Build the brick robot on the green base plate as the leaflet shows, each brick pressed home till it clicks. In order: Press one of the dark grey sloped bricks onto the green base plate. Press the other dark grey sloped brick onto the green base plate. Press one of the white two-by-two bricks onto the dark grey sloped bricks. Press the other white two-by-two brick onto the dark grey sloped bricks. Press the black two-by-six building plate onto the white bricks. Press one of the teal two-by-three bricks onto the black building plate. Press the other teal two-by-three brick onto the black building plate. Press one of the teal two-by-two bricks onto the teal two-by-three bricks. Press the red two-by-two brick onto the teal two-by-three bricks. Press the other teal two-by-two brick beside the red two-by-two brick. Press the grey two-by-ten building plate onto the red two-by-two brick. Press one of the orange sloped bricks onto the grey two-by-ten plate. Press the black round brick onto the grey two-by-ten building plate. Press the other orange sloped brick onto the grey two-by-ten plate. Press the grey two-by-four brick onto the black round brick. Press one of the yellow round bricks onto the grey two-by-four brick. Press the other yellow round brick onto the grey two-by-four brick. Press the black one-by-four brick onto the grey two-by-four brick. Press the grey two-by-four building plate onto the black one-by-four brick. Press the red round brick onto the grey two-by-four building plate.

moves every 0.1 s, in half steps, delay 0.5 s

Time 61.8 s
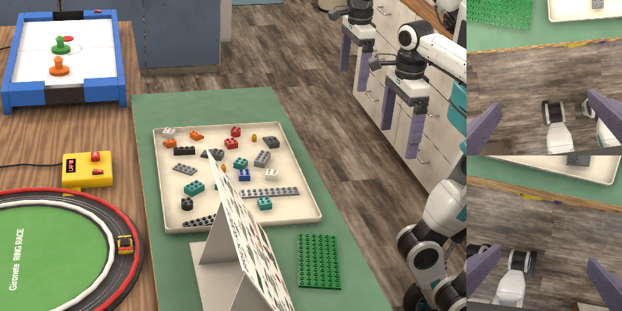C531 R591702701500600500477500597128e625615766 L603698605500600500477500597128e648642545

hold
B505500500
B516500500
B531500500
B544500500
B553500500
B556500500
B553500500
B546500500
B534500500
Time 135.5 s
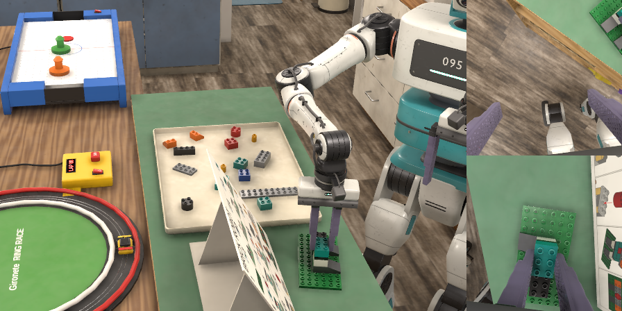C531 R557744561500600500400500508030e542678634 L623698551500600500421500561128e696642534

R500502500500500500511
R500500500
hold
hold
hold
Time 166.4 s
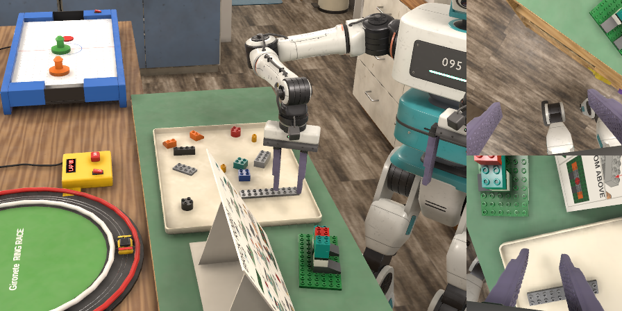C531 R539734608500600499402500522046e524674679 L623698551500600500421500561128e696642534

R459512592502510499500
R460514593503510501500
R459514592501508502500
R461514588500508500500
R465516579500508500500
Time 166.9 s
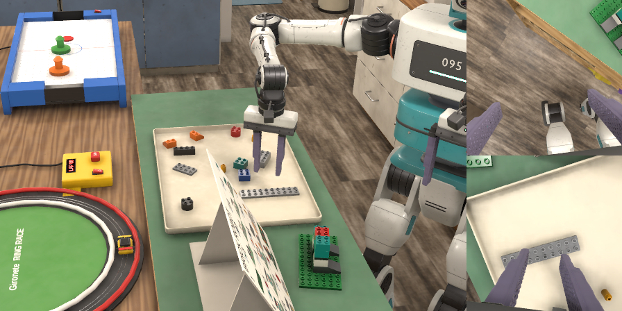C531 R528738634500600499404500529046e528669707 L623698551500600500421500561128e696642534

R470518567500508500500
R478522553502508499500
R483524538501508502500
R489526521501506502500
R495524508500504500500
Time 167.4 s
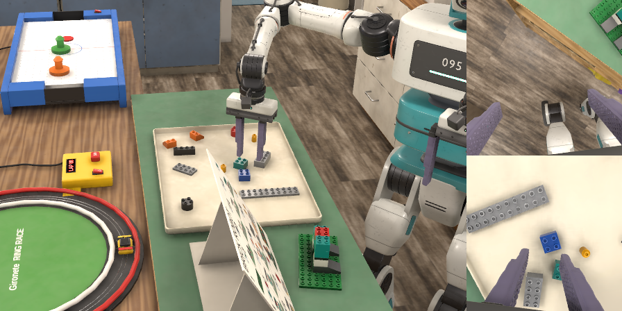C531 R517742659500600500407500537046e538660728 L623698551500600500421500561128e696642534

R500514500
hold
hold
hold
R500516500
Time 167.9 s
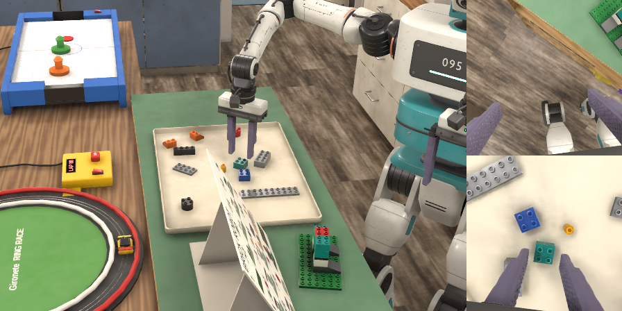C531 R512748670500600500410500543046e543655734 L623698551500600500421500561128e696642534

R501530502
R501528502
R500520500
R500512500
R500506500
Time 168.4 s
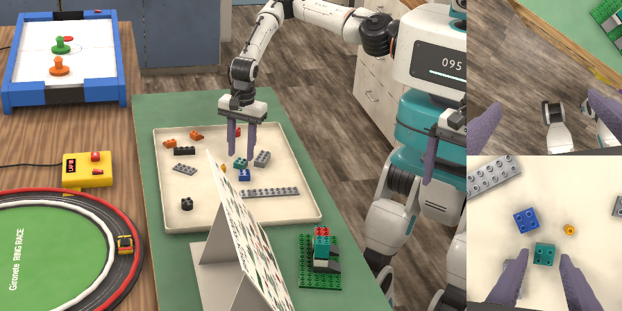C531 R512749670500600500410500543046e542656734 L623698551500600500421500561128e696642534

hold
hold
R500500500500500500460
R500500500500500500460
R500500500500500500460
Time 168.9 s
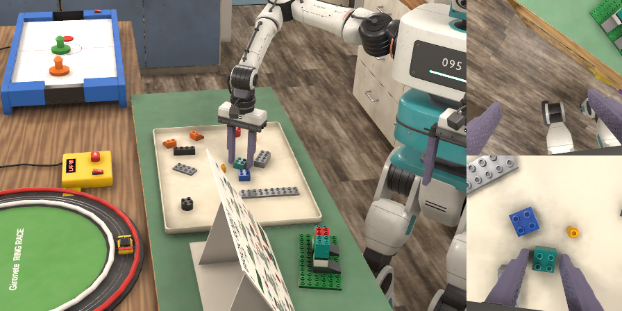C531 R512755670500600500410500543046e541657732 L623698551500600500421500561128e696642534

R500500500500500500462
hold
hold
hold
hold
R500472500
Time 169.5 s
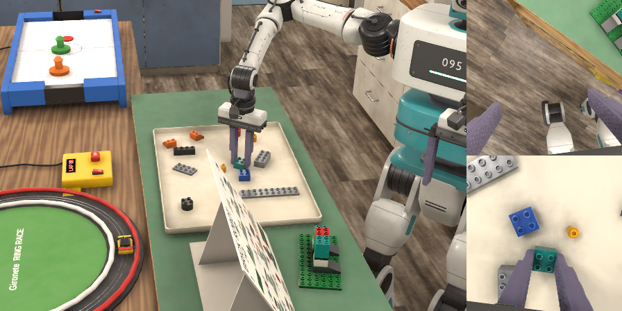C531 R512756670500600500410500543030e541657732 L623698551500600500421500561128e696642534

R501446495
R516438468500496500500
R531446438502492499500
R540460418502490499500
R546474408500490500500
R547482403500490500500
R547484403500490500500e457536423
R547484403500490500500e461530414
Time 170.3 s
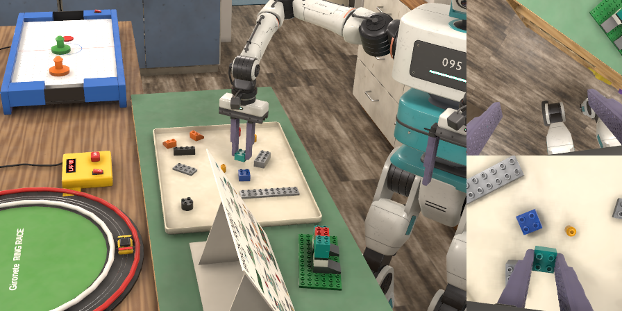C531 R513748669500600500410500543030e542656733 L623698551500600500421500561128e696642534

R545484404499490498500
R548486404499490498500
R548484404499490498500
R547484403498490501500
R547484403498492501500
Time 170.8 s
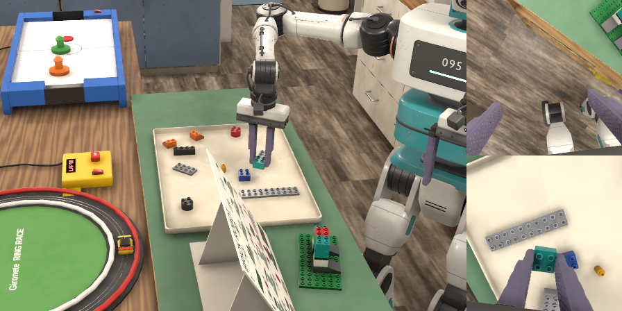C531 R524739645500600500406500535030e531666717 L623698551500600500421500561128e696642534

R548484404500492500500
R546484405500490500500
R545486404498490501500e518498397
R545488406497490499500e524492402
R542492415497490499500e526492415
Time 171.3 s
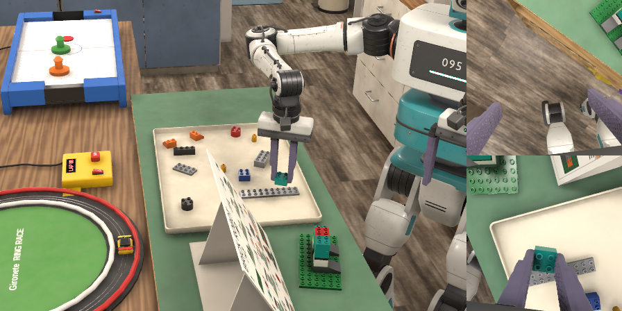C531 R538734615500600500403500525030e524673689 L623698551500600500421500561128e696642534

R538498427498490501500
R526510443498490501500
R518522459497490499500
R508528479
R504526495
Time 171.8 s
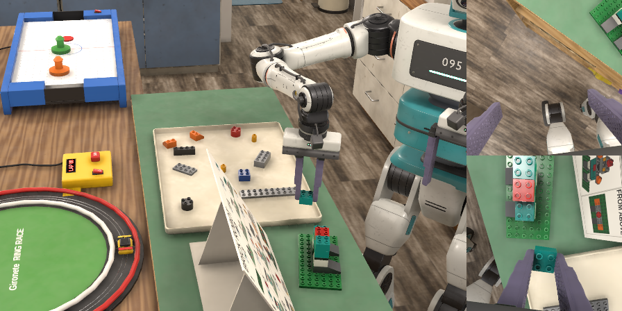C531 R551730589500600501401500516030e528674659 L623698551500600500421500561128e696642534

R502516499
hold
hold
hold
R500506500
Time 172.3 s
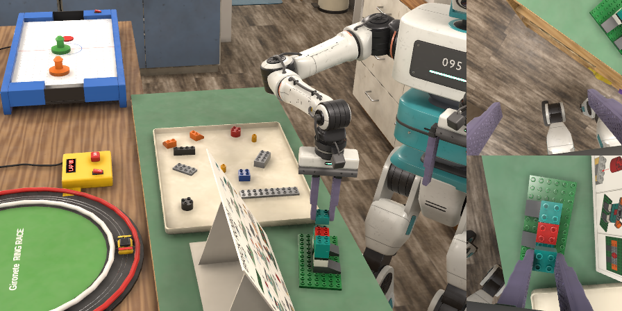C531 R558734575500600500400500508030e534675646 L623698551500600500421500561128e696642534

R499512498
R501512497
R501506497
R500504500
R500506500
R500510500
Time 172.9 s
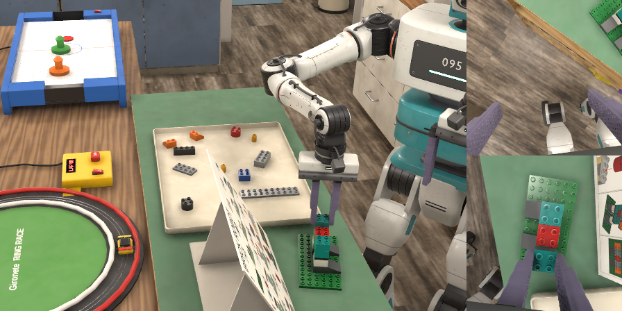C531 R558736575500600500400500508030e534676646 L623698551500600500421500561128e696642534

R500512500
R500518500
R500522500
hold
hold
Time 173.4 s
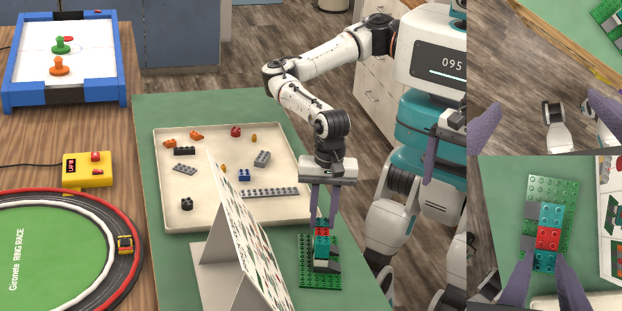C531 R558738575500600500400500508030e534677646 L623698551500600500421500561128e696642534

R500508500
R500502500502500499511
R500500500
hold
R500500500500500500500
hold
